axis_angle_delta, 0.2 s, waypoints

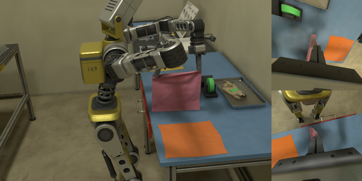R 242 -58 1093, -18 27 -95, 0 96 27, 2. L 456 -55 1108, 5 -14 -99, 0 -99 14, 2. Base. Camera 67 -1479 1713, 4 90 -44, 100 -7 -6

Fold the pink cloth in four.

right position: 0.0 1.5 -1.3; rotation: -1.00 0.05 0.00 1.1; gripper: 0.0
left position: 0.1 1.4 -1.3; rotation: -0.63 -0.73 0.27 0.1; gripper: 0.0
